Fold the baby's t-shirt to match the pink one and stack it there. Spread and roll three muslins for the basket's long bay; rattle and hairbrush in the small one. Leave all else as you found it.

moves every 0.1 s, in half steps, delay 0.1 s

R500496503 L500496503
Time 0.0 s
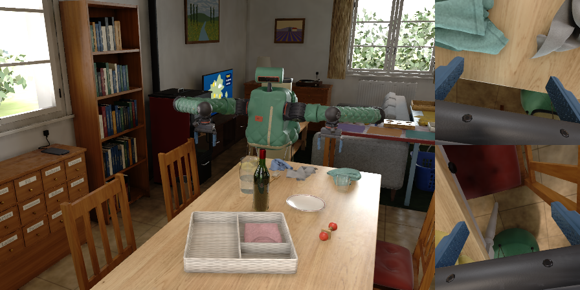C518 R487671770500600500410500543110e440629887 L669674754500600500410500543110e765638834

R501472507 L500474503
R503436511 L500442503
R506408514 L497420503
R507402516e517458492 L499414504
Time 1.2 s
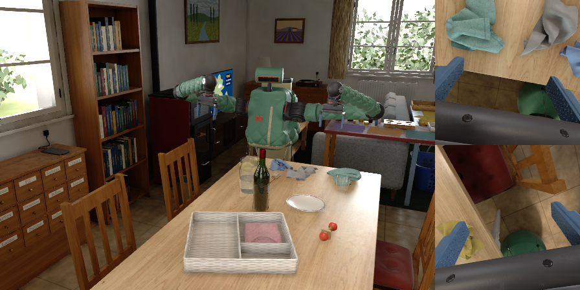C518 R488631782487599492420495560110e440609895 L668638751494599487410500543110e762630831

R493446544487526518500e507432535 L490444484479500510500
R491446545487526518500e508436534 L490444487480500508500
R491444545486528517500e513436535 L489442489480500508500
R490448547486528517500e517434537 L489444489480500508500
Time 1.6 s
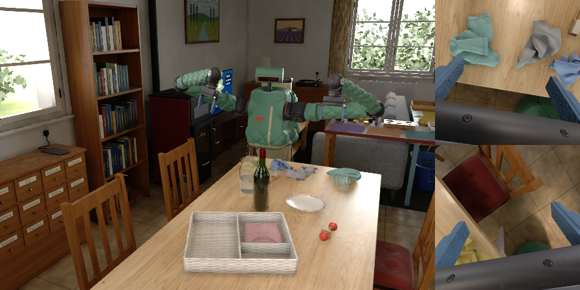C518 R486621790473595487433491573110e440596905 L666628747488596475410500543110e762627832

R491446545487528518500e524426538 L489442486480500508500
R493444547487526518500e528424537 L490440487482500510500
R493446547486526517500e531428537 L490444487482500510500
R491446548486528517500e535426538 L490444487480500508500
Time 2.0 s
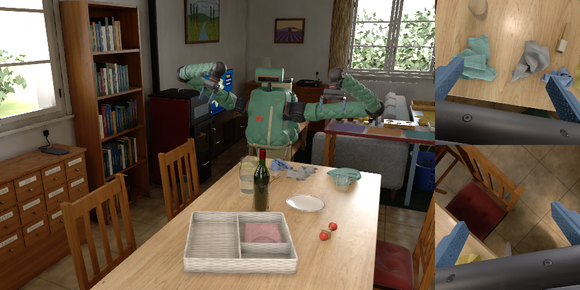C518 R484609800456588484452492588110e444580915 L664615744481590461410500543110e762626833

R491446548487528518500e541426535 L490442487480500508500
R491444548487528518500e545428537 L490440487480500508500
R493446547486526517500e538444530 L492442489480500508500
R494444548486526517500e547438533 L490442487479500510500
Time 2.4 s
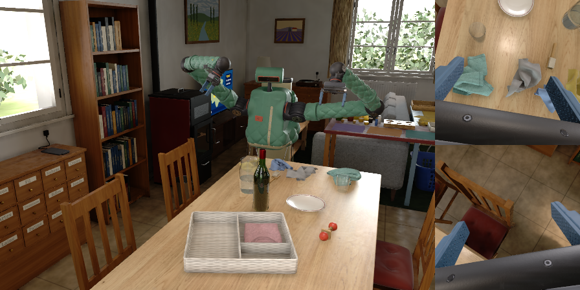C518 R483598810442580486472496596110e452564926 L662603740476582449410500543110e762624833

R496458538492520514500e544446524 L492456492486500508500
R497478520496510507500e527472504 L496478499
R496496504 L499494501497500500500
L496498501
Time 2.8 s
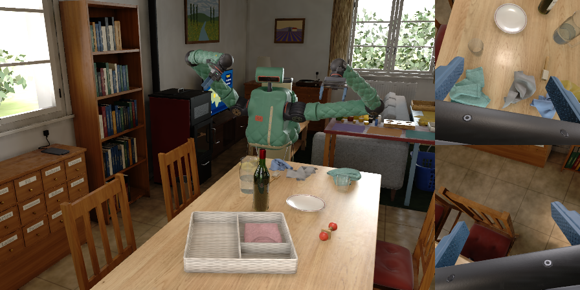C518 R483591815434574489484500599110e459554934 L661596739472577442410500543110e761622833

hold
hold
hold
R501494507 L501494507
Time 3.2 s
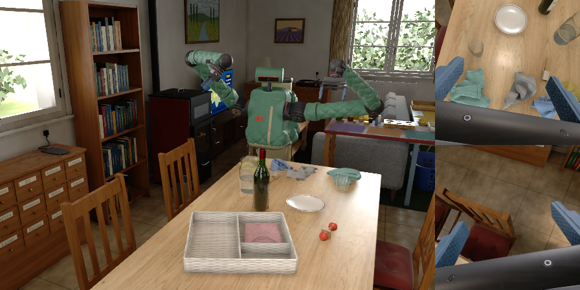C518 R482591815434574489484500599110e459554934 L661596738472576442410500543110e761623833

R500494508 L500492508
hold
hold
hold
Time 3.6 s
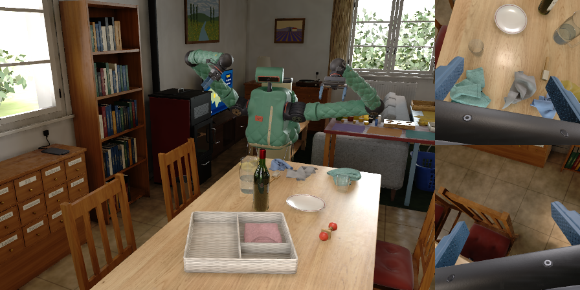C518 R482591816434574489484500599110e459554934 L661596739472576442410500543110e761623833

hold
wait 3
Re501494484 Le500494497
Re499488484 L497498503e501490499
Re497486483 Le501488499
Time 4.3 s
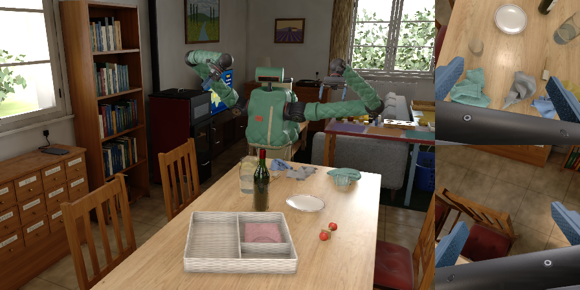C518 R482591816434574489484500599110e458553934 L661596739472576442410500543110e762622833

R499502504e497488483 Le503490500
Re497486483 Le503486500
Re496484482 Le504484501
Re496480482 Le504482501
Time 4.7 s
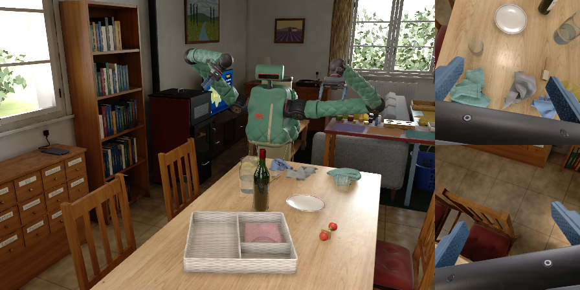C518 R482591816434574489484500599110e457550934 L661596739472576442410500543110e763620834

Re496478482 Le506482503
Re494478480 Le506480503
Re494476480 Le506478503
Re496474479 L499498504e506476503
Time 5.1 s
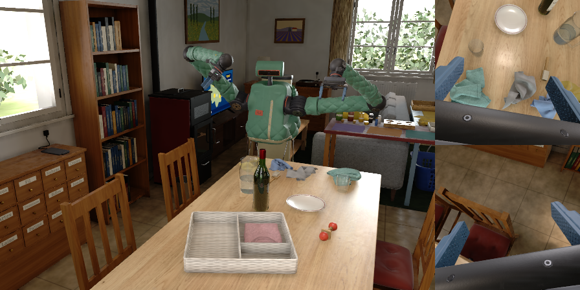C518 R482591816434574489484500599110e456545933 L661596739472576442410500543110e765616835

Re494474477 Le506476503
R500498503e494472477 Le507474504
Re494472477 Le504472504
Re494472477 Le504472504
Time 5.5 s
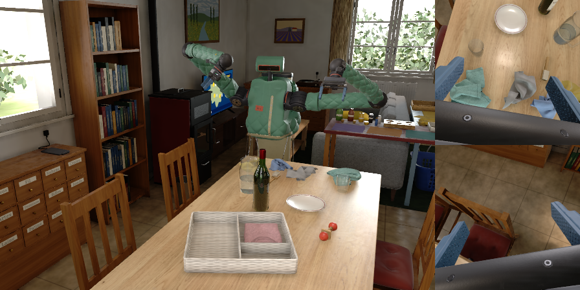C518 R482591816434574489484500599110e454538931 L661596739472576442410500543110e767611837

Re494472477 Le504472504
Re496474476 Le504472504
Re496476476 Le503472503
Re496476476 Le503472503
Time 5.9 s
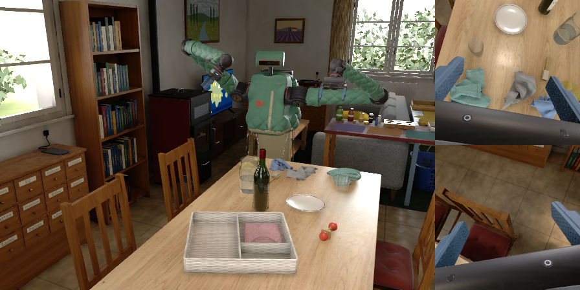C518 R482591816434574489484500599110e452532929 L661596739472576442410500543110e769606839

Re496476476 Le503472503
Re496474476 Le503470503
Re497474475 Le503468503
Re497476475 Le501468501
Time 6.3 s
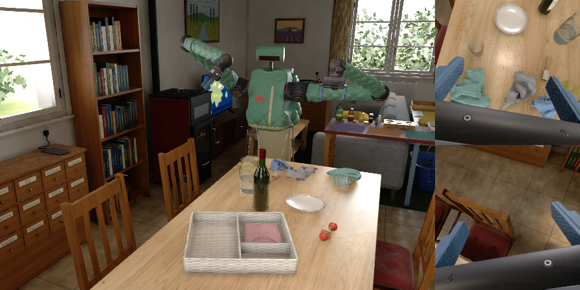C518 R482591816434574489484500599110e451526927 L661596739472576442410500543110e770600841

Re497476475 Le501468501
Re497476475 L500496503e501468501
Re497474475 Le501466501
Re499474473 Le501466501
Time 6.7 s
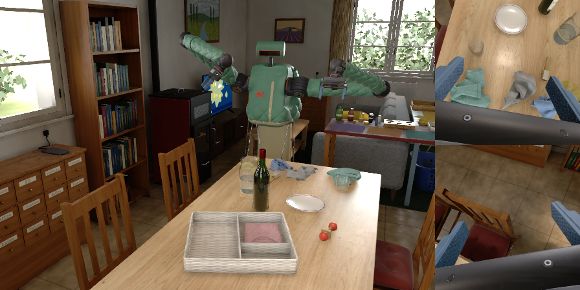C518 R482591816434574489484500599110e449520925 L661596739472576442410500543110e772594843

Re499474473 Le500466500
R499496504e499478473 Le500468500
Re499484476 L499494504e499472499
Re500488477 Le499476496
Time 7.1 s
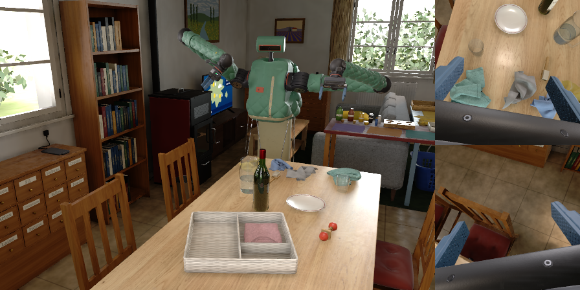C518 R482591816434574489484500599110e448514922 L661596739472576442410500543110e773588845

hold
R500496503e503492480 Le497482494
Re503494480
R500494503
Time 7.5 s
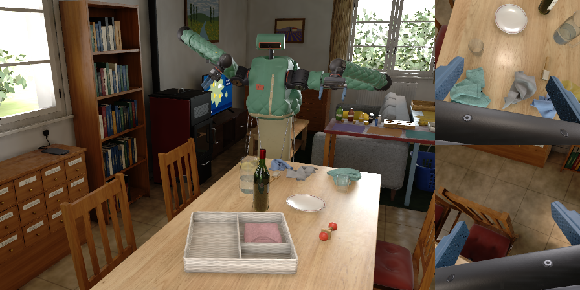C518 R482591816434574489484500599110e448511920 L661596739472576442410500543110e774585846

hold
hold
hold
hold
hold
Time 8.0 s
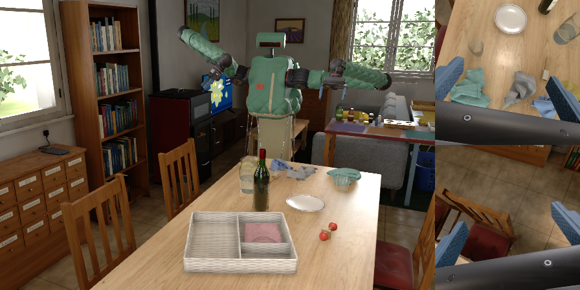C518 R482591816434574489484500599110e448510920 L661596739472576442410500543110e774584846

hold
B500501500
L497494506
L496496507 B501502500
L493496507 B501503500
L494496506 B501503500
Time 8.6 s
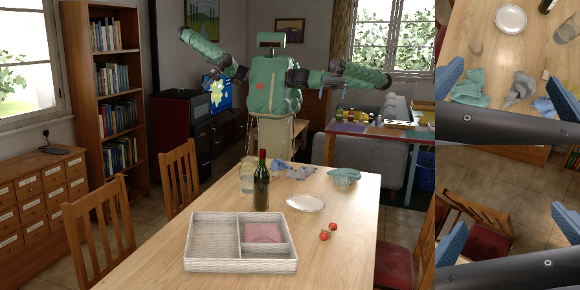C518 R483591816434574489484500599110e448510920 L661596739472576442410500543110e774584845

L493496507 B501503500
L493496510 B501504500
L490496510 B501505500
L492496511 B501505500
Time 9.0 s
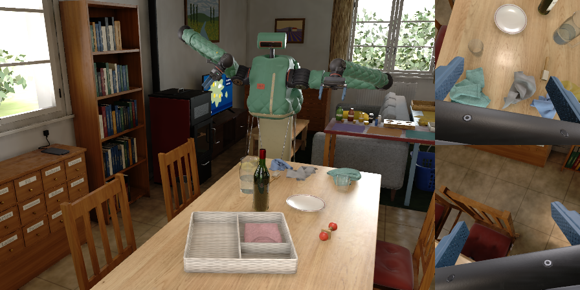C518 R484591815434574489484500599110e449510919 L661596739472576442410500543110e775584844

L489496511 B501506500
L489496511 B502507500
L489496511 B502507500
L489496511 B502507500
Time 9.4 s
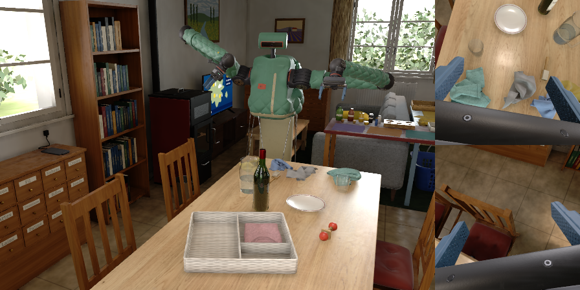C518 R486591813434574489484500599110e451510917 L661596739472576442410500543110e777583842

L486496514 B502507500
L484494516 B502508500
L484496516 B502509500
L486496517 B502509500
